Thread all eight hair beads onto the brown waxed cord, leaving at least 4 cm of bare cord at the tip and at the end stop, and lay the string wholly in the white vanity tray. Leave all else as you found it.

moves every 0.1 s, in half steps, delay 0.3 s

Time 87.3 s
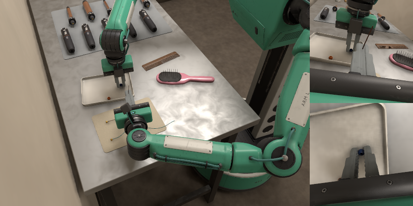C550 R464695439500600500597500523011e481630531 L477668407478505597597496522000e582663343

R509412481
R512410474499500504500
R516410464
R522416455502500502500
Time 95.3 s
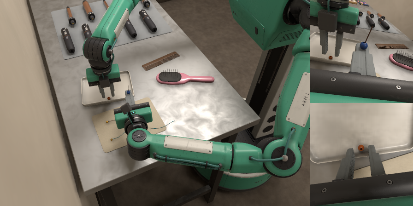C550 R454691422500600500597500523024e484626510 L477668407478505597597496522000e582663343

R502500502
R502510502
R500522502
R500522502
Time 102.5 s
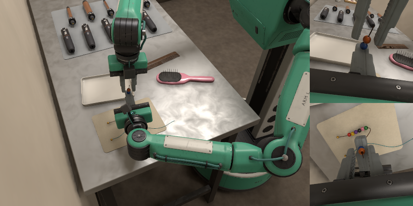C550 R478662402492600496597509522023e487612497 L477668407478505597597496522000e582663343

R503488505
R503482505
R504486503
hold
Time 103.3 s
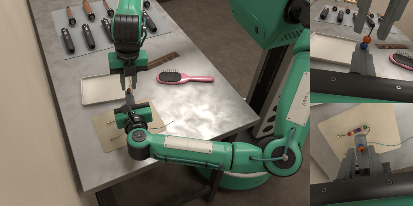C550 R478659402492600496597509522023e487611497 L477668407478505597597496522000e582663343

hold
L502498502500500500540
L502498502500500500540
L502498502500500500534
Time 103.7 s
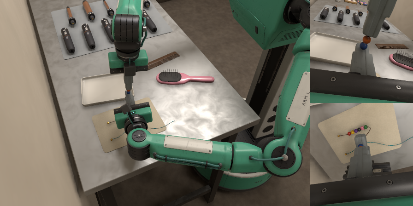C550 R478659402492600496597509522000e487611498 L477668407478505597597496522000e582663343

hold
R502498502500500498500
R500498502505500493500 L502498502497500504500
R500498500509500485500 L502498502497500506500
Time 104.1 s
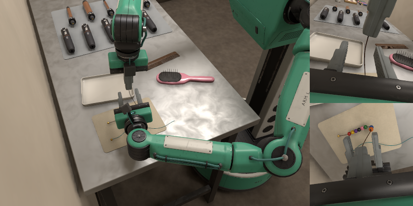C550 R478659402492600496597509522000e487611498 L477668407478505597597495522046e582663343

R498498498509500483500 L502498502499500506500
R498500500509500485500 L502498502499500504500
R502500502506500491500
R501498504 L501498504500500502500
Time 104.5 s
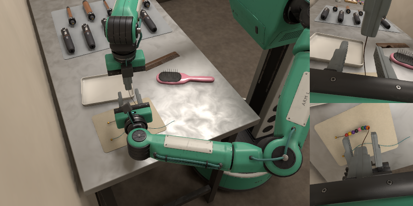C550 R478659401499600500597501522000e488611495 L477668407478505597597498522046e582663343

L501498504
hold
hold
hold
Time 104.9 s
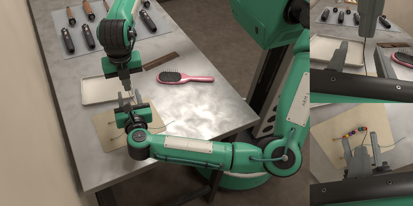C550 R477659401505600504597494522000e490611492 L477668407478505597597500522046e582663343

hold
hold
hold
hold
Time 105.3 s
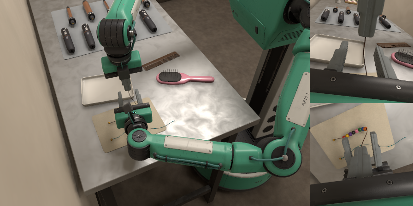C550 R477659401505600504597494522000e490611492 L477668407478505597597500522046e582663343

L509496473
L512494449498502502500
R505502507497500506500 L508496455489510506500
R510506516496500513500 L498498475478518512500
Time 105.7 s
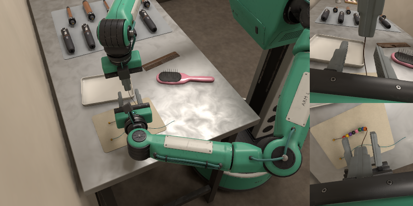C550 R477659401505600504597495522000e490611492 L477668407478505597598500522046e582663343

R510510526492500521500 L488500488473522516500
R513514531491500527500 L485500493473524516500
R515514531491500529500 L485502493473524516500
R517514529491500529500 L483504491473524516500
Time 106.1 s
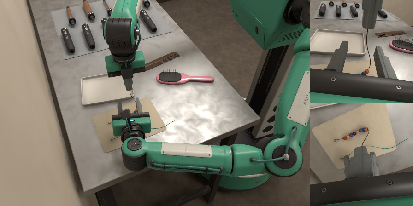C550 R478661403498600501597502522000e488611495 L477668397486515598599509513046e580659341

R516514527491500527500 L483506493473522516500e442460517
R515514529491500527500 L482506497473522516500
R515514529491498527500 L482504497473522516500
R515514529491498527500 L484506497473522516500
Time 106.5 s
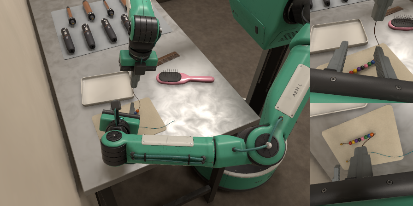C550 R481664409476597494594525522000e484611504 L473669395501533594597521492046e568652344

R514512527492500525500 L484506497475524516500
R512512522492500521500 L484508497473524516500
R509508518495500515500 L484510499473522518500
R508504513496500510500 L484510501473522518500
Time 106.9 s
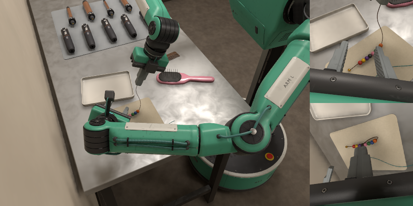C550 R484668415457589487587545520000e482610511 L469671393511552585591529471046e558644348

R505502507499500506500 L484510499473522516500
R503500505500500502500 L486510502473522516484
L488514502473522516500
L488514502473522516500
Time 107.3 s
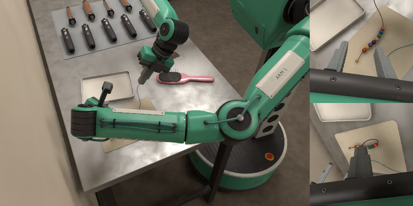C550 R486670418448584484582555518000e482611513 L465674393517569570580532449046e550638352

L487514504473524518500
L489514504475524518500
L489516504475522516500
L491516505473522516500
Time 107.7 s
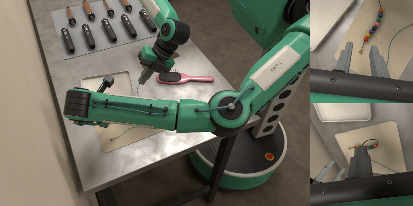C550 R486670418447583484582555518000e482611513 L461678393518583552566529430030e545633356

L493516505473522516500
L493516505473522516500e491484507
L495516505473522516500
L495516505475522518500
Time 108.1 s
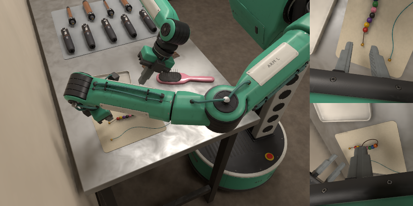C550 R486670418447583484582555518000e482611513 L459682393514594531549521415030e543631357

L499516506477520516500
L499514506480518513500
L499510506484514510500
L501506506491510507500
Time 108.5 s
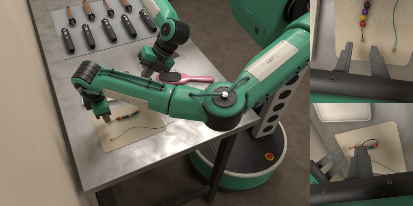C550 R486670418447583484582555518000e482611513 L458686394506599511532508405030e543628357

L502502502495504503500
hold
hold
hold
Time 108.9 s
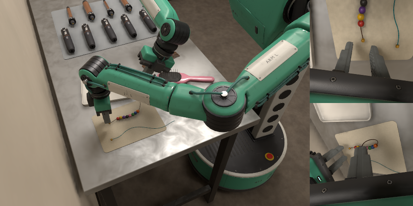C550 R486670418447583484582555518000e482611513 L457689395500600500522500402030e543628357

R504498503 L504502503500496500494
R508498501 L504506501500490500500
R510498502 L502510498500482500500
R508498501 L502512498500480500500
R506498501 L502512500500482500500
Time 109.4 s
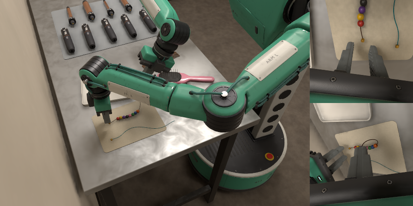C550 R486670418447583484582555518000e482611513 L457689395500600500524500403024e543628357

L502510500500486500500
L502510502500492500500
L502514502
L502514502
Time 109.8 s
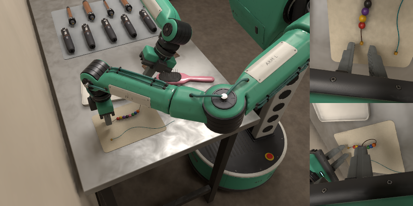C550 R488670418447583484582555518000e482611512 L457692394500600500537500407024e543630357

L502510500
hold
hold
L502498502498500500476
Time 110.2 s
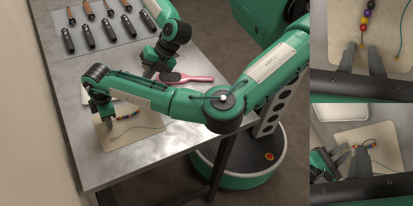C550 R488670418447583484582555518000e482611512 L457695394500600500540500408024e543632358

hold
hold
hold
L504496503
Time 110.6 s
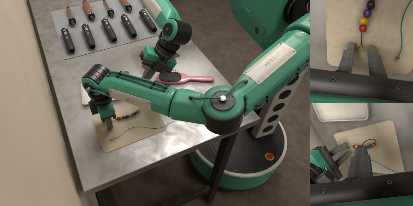C550 R488670418447583484582555518000e482611512 L457696394500600500540500408022e543632358

L504488503502504502500
L502478502501510504500
L502464500501516504500
L502450502501522504500e499474492
